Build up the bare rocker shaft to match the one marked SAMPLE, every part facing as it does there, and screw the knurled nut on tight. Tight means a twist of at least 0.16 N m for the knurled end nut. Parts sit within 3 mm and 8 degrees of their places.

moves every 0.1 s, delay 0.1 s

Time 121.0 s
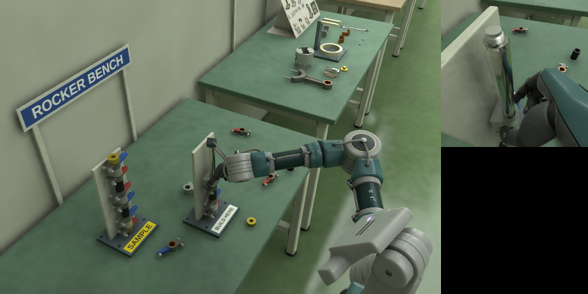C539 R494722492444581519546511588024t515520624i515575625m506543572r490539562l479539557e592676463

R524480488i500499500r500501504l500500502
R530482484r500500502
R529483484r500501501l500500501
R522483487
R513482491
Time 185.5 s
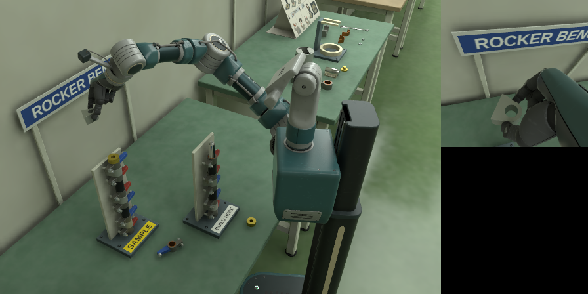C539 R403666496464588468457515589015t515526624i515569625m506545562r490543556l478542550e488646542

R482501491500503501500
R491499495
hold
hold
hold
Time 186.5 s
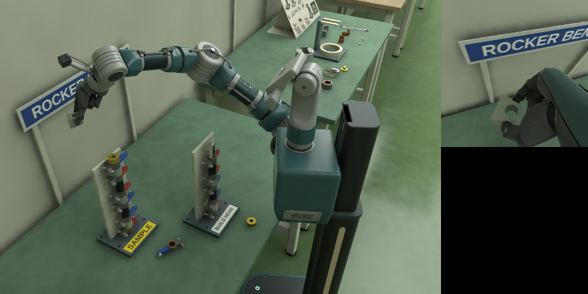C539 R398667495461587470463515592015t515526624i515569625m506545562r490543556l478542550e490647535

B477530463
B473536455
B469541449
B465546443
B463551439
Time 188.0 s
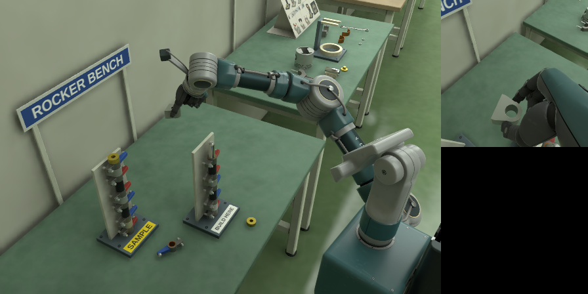C539 R472666501451587500526515595015t514526624i515569625m506545562r490543556l478542550e569647476

B469540450
B473535456
B478529464
B483522472
Rt503515497 B488515481
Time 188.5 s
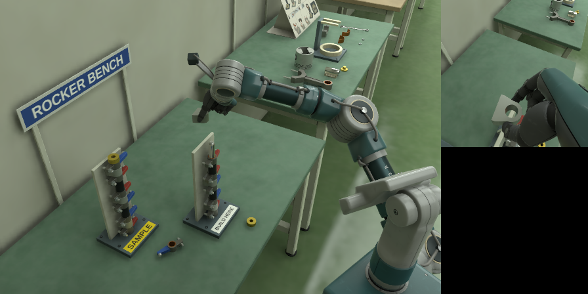C539 R489666495452587508542514590015t514526624i516569625m506545562r490543556l478542550e581647457

B493508490
hold
hold
hold
hold
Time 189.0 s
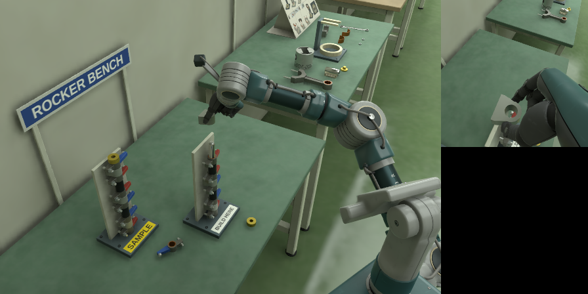C539 R492667495452587509544515589015t515526624i516569625m506545562r490543556l478542550e582647454

hold
hold
hold
hold
R499508498
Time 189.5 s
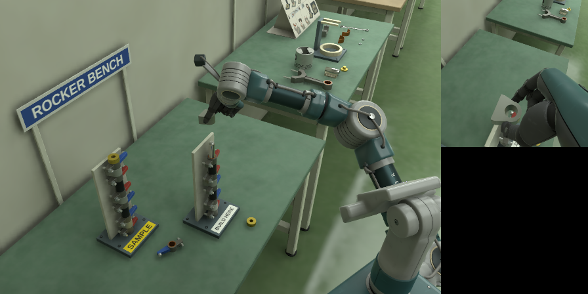C539 R492666494452587509544515589015t515526624i516569625m506545562r490543556l478542550e582647454

R499518497501501499500
R499526498
R500528499
R500525499
R500519498
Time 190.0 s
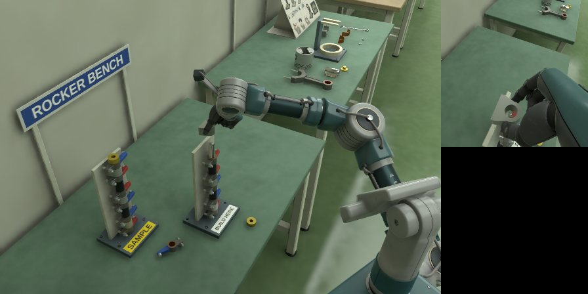C539 R492679494453588511545513588015t515526624i516569625m506545562r490543556l478542550e583652458

R500509498
R500503498
hold
hold
R503501497502503502500t503515496
R505503496504506504500e507497501
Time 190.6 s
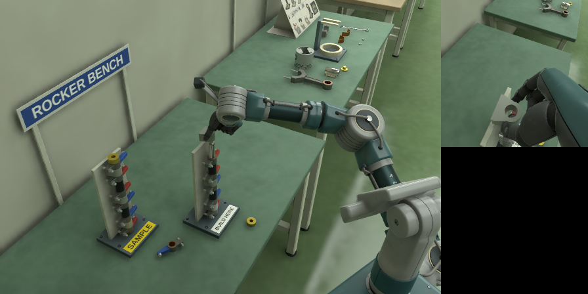C539 R492681494453587511545513588015t515526624i516569625m506545562r490543556l478542550e584653459

R505503496503505504500
R502503497
R500506499
R499508499
R500509498
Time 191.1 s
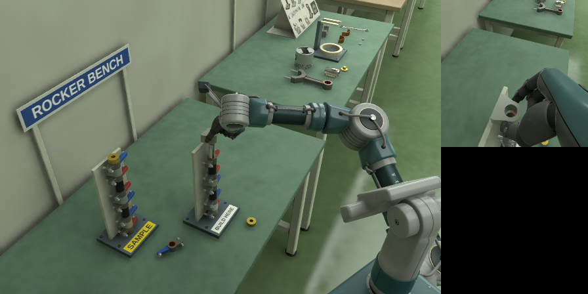C539 R493684494450585516549512586015t516526624i516569625m506545562r490543556l478542550e586653460

R500510498
R500514498
R500517498
R500520498
R500521498
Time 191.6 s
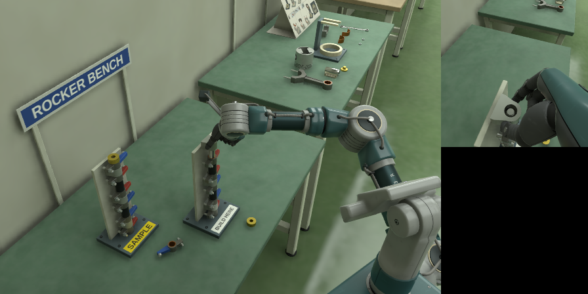C539 R493691494450585517549512586015t516526624i516569625m506545562r490543556l478542550e587656462

R500517499
R500511498e499503501
R500505498
hold
hold
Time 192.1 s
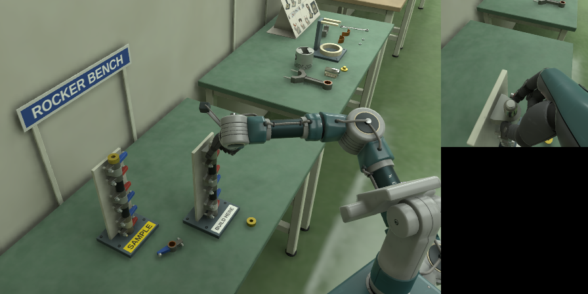C539 R493698493450585517549512586015t516526624i516569625m506545562r490543556l478542550e587658463

Rt500512497i501488497
Rt500504499i500496499
Rt500499500i500501500
Rt500499500i500501500
Rt500498500i500502500
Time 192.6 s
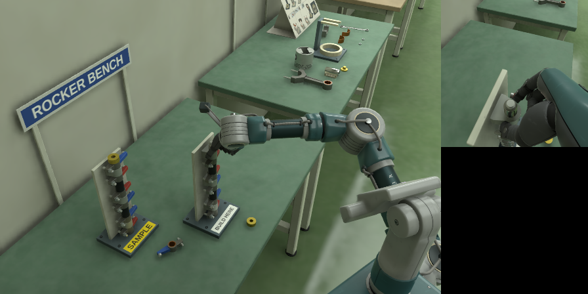C539 R493698493450585516549512586019t516524624i516571625m506545562r490543556l478542550e587658463

Rt500498500i500502500
Rt500496500i500504500
Rt500495500i500503500m500500502r500499501l500499501
Ri500501500m500499506r500499502l501497503
Rt499498500m500498507r500498506l500499504
R500498499i499500500m500499507r500499504l501498504
R501490497m500500506r500499507l500499505
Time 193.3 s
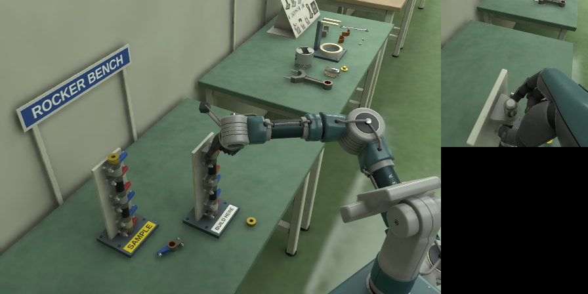C539 R493698493450585516549512586025t516519624i515574625m506543569r490541560l478540554e587658463

R504481495i500501500r500499505
R514477490r500499503l500500503
R524478486t499501500i500499500m500500501r500500502l501500502
R528482483t500506499i500495499m500500499r499500500l501500501
R526487481t500501500i500499500m500500501r500500501e523490499
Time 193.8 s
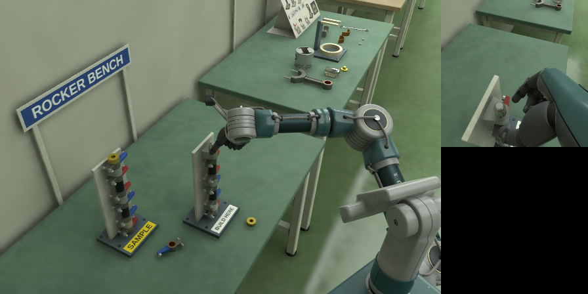C539 R500689489450585517549513586025t515519624i515574625m506543574r490540566l479539559e595654462

R517497476500497498500
R507505471500493498500
R497514465500486497500
R491519462500478496500
R487521460501473495500
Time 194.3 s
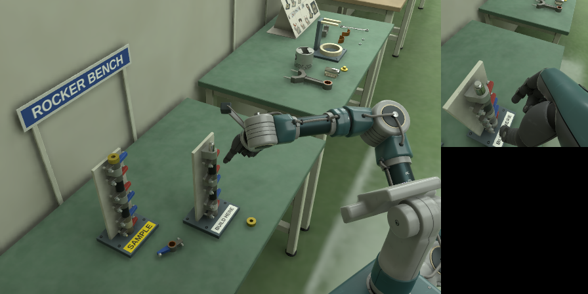C539 R505691475450586509536511592023t515520624i515574625m506543574r490540566l479539559e600653463

R485522461501472495500e497508504
R482524463502471495500e494509504
R479528466502470495500e490513505
R476532473502470495500e488517506
R474535481503471496500
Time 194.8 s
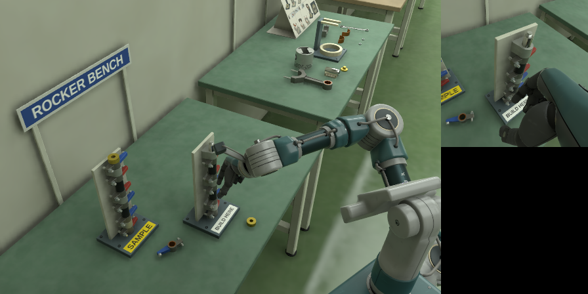C539 R496704456460591488486507599023t515520624i515574625m506543574r490540566l479539559e595659465

R471537490503471497500
R470538498504471497500
R469538506504471498500
R469537510505471499500e484528504
R469537513505471499500
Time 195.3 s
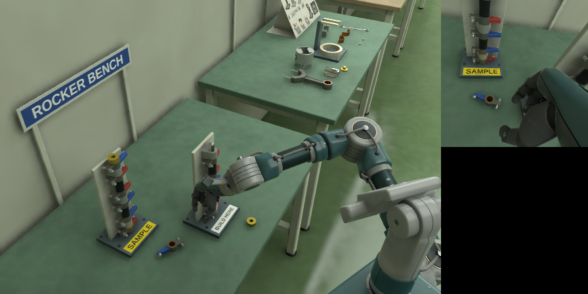C539 R481724453476594477438504578023t515520624i515574625m506543574r490540566l479539559e587673468

R470537515505472499500
R470538516505476500500
R471538515504480501500
R476536512502488501500e477529493
R482532509501496501500
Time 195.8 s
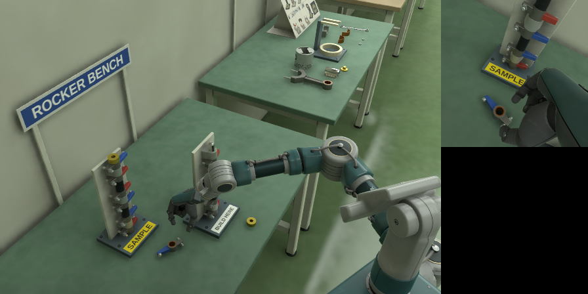C539 R466744461489597476410501544023t515520624i515574625m506543574r490540566l479539559e575689467

R489526504
R494520500
R498511499
hold
hold
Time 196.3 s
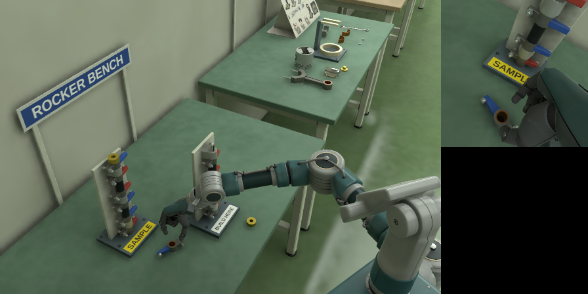C539 R462755462489597477410500543023t515520624i515574625m506543574r490540566l479539559e572695465

hold
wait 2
R498507498
R497515498
R496522497
R497521497
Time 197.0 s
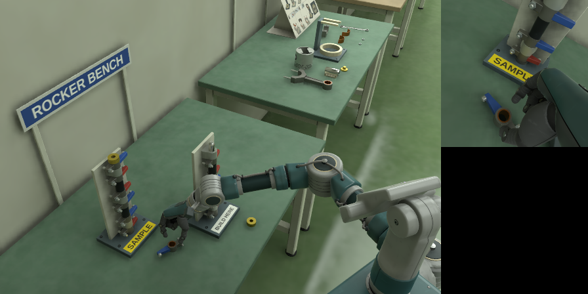C539 R461760462489597477410500543023t515520624i515574625m506543574r490540566l479539559e570698464

R498518497
R499513498
hold
R500502499
hold
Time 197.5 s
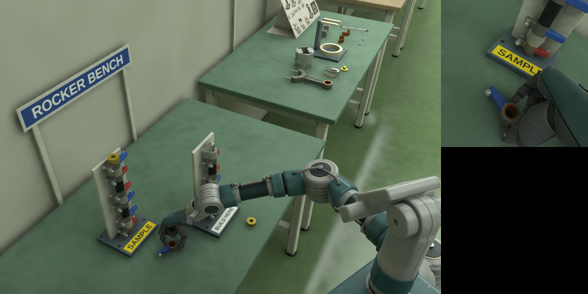C539 R461766462489597477410500543023t515520624i515574625m506543574r490540566l479539559e569702463

Rt500505500i500495500
Rt500511500i500490500
Rt500512500i500489500
Rt500502500i500499500
Rt501506498i501494498m500500498r500500498l500500499
Rt501512496i502488496m500500497r500500497l500500497
Rt501515495i502485495m500500497l501500497
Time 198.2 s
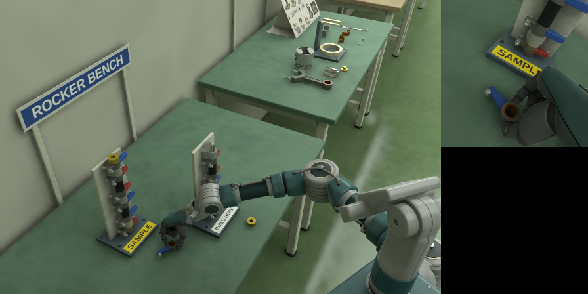C539 R461766462489597477410500543013t515527624i515567625m506543573r490540565l479539558e569702463

Rt501517495i502484495m500500497r500500497
Rm500500497r500500497l501501498
Rm500500497l500500498
Rm500500497r500500497l500500498
Rm500500497l500500498
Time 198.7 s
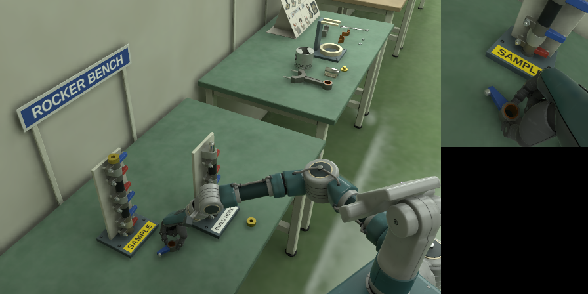C539 R461766462489597477410500543013t515527624i515566625m507544568r490540561l479539554e569702463

Rm500500497r500500497l500501498
R500494498e500496500
R501485498m500500497r500501498l500501499e500489501
R504477496
R510473490500502500500
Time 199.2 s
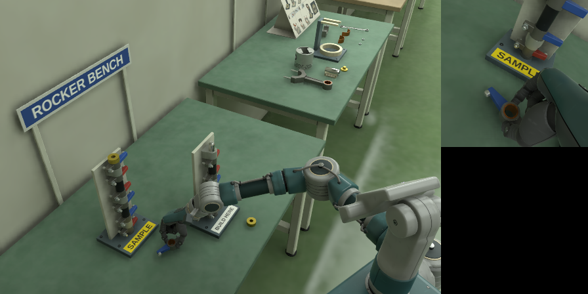C539 R461761461489597477410500543013t515527624i515566625m507544564r491541557l479541552e570697464

R515477484500507500500m500501499r499501499l500501499
R517483481500513499500
R518491479500518499500
R517495479500520499500m500501500r500502499
R517497479500520499500
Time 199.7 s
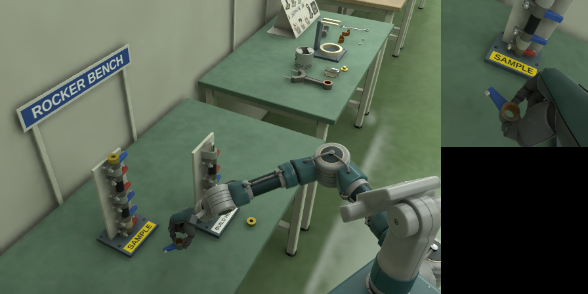C539 R469754452483597481423499564013t515527624i515566625m507545563r490542556l478542551e575689467

R516498480500520499500
R516498479500520500500e495494497
R516499479500520500500
R516501479500520499500
R516501479499520499500
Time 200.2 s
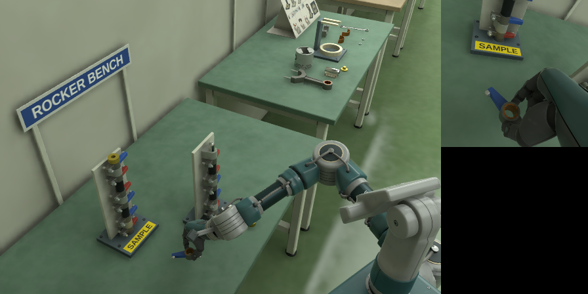C539 R478753443477597488451499587013t515527624i515566625m507545563r490543556l478542551e572687465

R516503479499520499500
R516504479500520499500
R517505478500519499500e481504489
R518507476500519499500e479505487
R518512477500515499500e484509490
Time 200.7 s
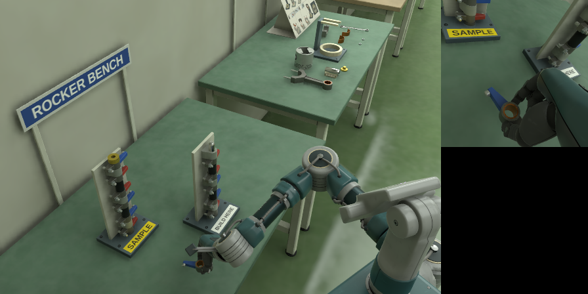C539 R486755432474596496484500599013t515527624i515566625m507545563r490543556l478542551e564689460

R516519479500508499500e489515493
R512522485e494516497
R506520492e496510498
R502514497
R500507499
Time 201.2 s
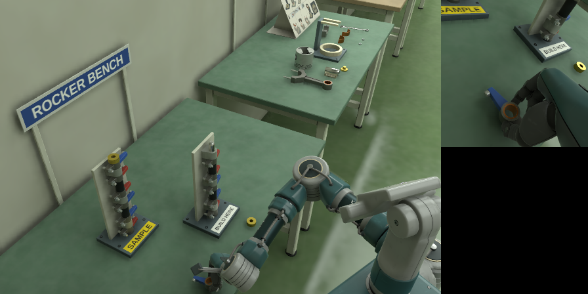C539 R491765426474597498491500600013t514527624i515566625m507545563r490543556l478542551e560695458

hold
Rt503517496
hold
hold
hold
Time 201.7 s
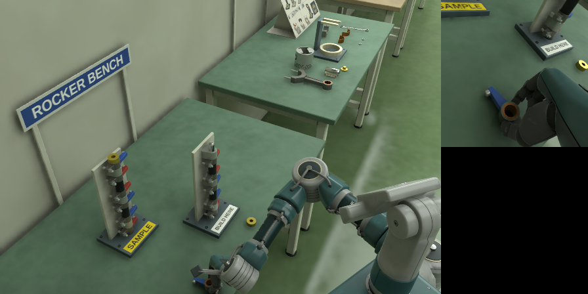C539 R491765426474597498491500600013t515527624i515566625m507545563r490543556l478542551e560695458

R501499500
hold
hold
hold
R500500499t500509498i501492498
Rt500501500i500499500
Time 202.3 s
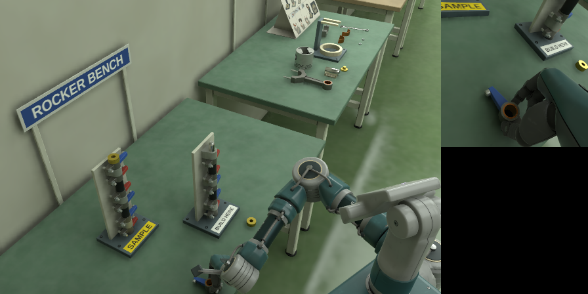C539 R491765426474597498491500600014t515527624i515566625m507545563r490543556l478542551e560695458

Rt500499500i500501500
Rt500498500i500501500
Rt500498500i500502500
Rt500498500i500502500
Rt500495500i500505500m500499504r500498504l500500502
Rm500498507r500499503l500499503
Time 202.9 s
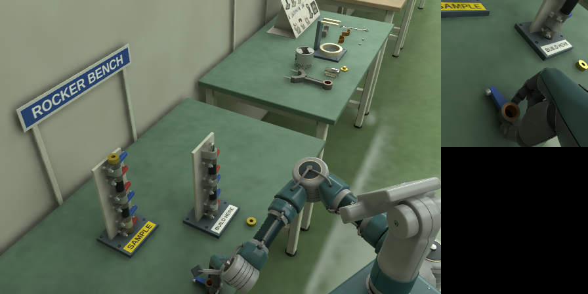C539 R491765426474597498491500600020t515523625i515571625m507545564r490543557l478542551e560695458

Rm500498507r500498507l501497504
Rm500500506r500500504l501498505
R500495499m500500505r500500504l500500503
R501486499r500500502l500500503
R502474500r500500502
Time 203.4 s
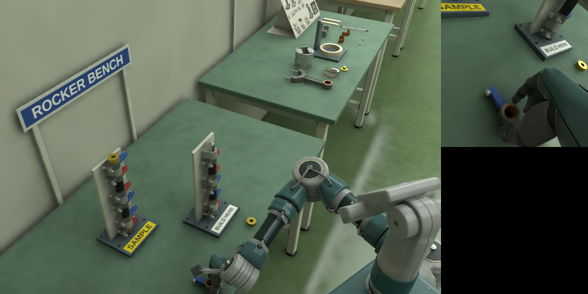C539 R491763426474597498491500600024t515520625i515574625m507543574r490541564l478540557e561694458

R502464500
R502460499r500499501l500500501e505477502
R501461498r500499501e505475501
R501467499
R500475499
